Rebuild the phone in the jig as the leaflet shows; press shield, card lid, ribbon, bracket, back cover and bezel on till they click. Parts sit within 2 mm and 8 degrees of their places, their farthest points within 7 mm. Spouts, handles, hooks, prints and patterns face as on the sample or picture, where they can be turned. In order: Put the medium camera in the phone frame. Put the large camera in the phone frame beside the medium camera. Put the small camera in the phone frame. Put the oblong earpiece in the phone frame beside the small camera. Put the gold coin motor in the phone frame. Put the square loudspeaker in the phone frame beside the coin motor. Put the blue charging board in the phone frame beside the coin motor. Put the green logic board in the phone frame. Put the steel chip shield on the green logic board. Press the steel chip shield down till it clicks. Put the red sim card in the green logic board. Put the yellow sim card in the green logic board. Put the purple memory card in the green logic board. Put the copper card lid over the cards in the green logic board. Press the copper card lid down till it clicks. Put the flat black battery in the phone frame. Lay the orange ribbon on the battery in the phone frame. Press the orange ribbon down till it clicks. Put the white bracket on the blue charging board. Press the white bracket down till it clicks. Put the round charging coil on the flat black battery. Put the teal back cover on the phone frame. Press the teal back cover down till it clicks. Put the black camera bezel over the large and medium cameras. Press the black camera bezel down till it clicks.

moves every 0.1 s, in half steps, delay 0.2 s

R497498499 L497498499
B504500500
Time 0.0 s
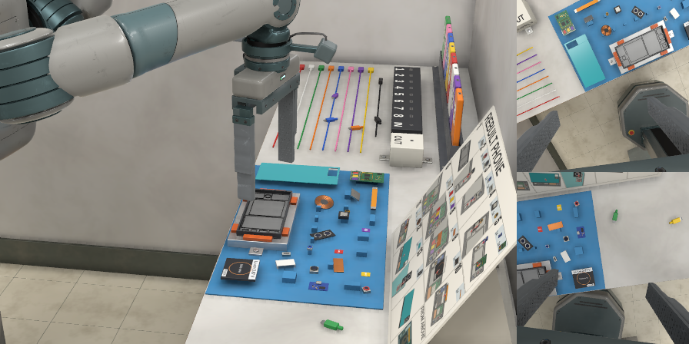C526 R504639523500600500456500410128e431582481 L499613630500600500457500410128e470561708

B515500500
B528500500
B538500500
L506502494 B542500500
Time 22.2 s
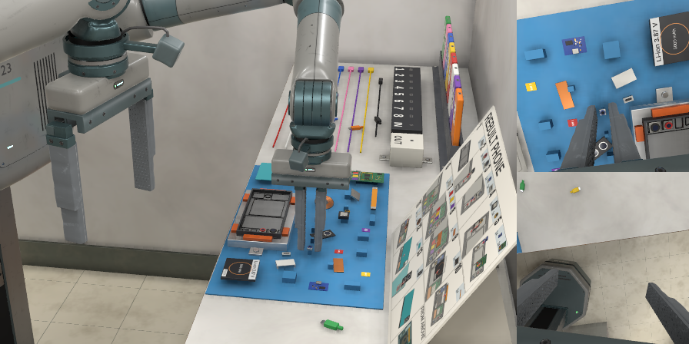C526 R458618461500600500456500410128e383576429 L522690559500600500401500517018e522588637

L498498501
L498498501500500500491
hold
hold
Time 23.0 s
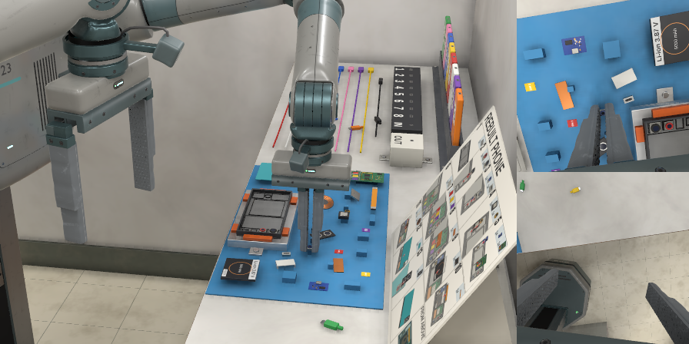C526 R458618461500600500456500410128e383576429 L523690559500600500401500517008e522588636

hold
L487492506
L473482513
L438466526e492468517
L405456541e489458527
L375462554e487456528
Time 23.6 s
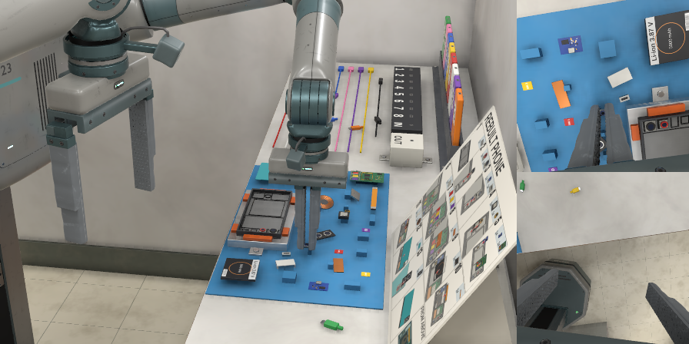C526 R458618461500600500456500410128e383576429 L519688560500600500401500517008e521586638

L367474559e490466528
L385488551
L415496539
L450500523
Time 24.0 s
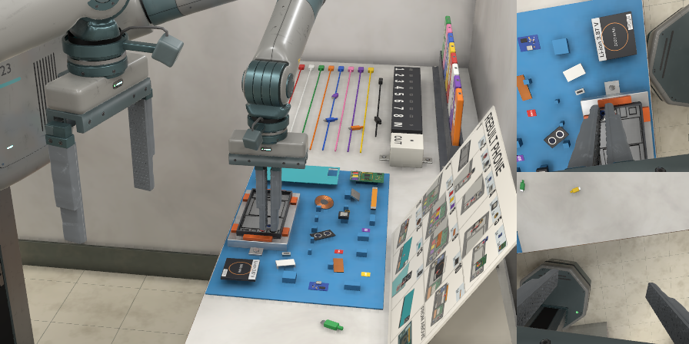C526 R457618461500600500456500410128e383576429 L500683568501600500401501517008e519579642

L474504512
L490506507
L495506503
hold
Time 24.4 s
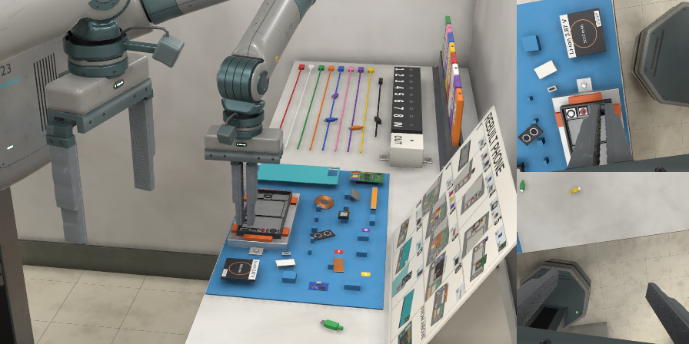C526 R458618461500600500456500410128e383576429 L494684571500600500401500517008e519579643

hold
hold
L501504502
L501508502
L501510502
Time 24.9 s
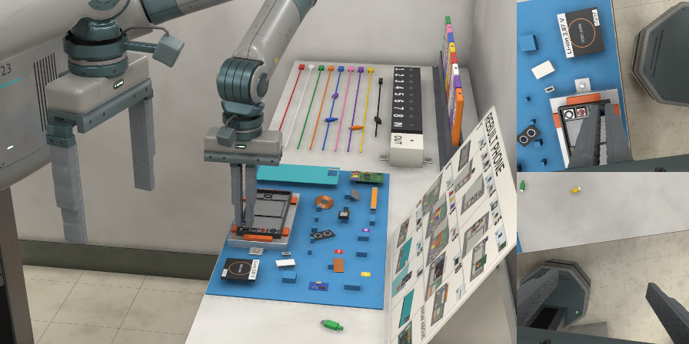C526 R458618461500600500456500410128e383576429 L494685571500600500401500517008e520580643

L499508503
L498506501
hold
L498500501
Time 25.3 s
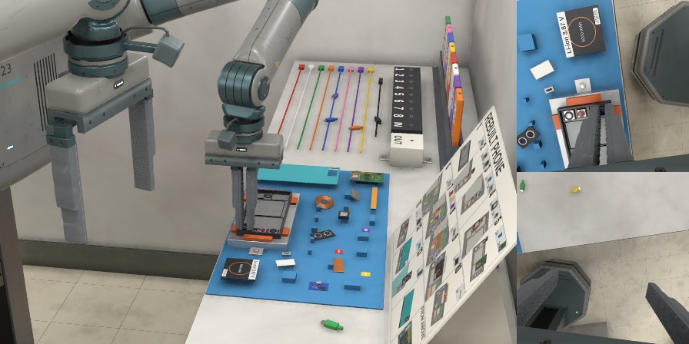C526 R458618461500600500456500410128e383576429 L494686571500600500401500517008e520581642

hold
hold
hold
hold
hold
L499498503500500500503
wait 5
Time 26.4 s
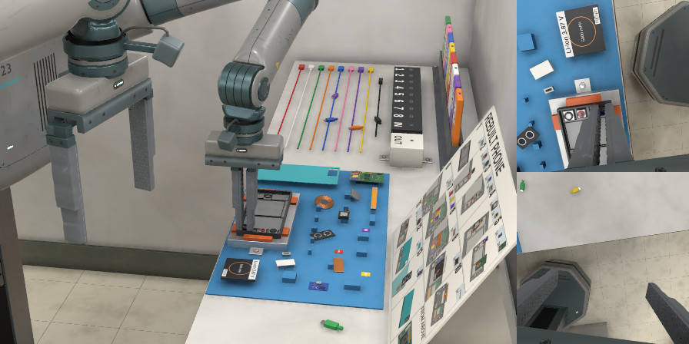C526 R458618461500600500456500410128e383576429 L494686571500600500401500517011e520581642

hold
hold
L498494501
L497492502
L498490504
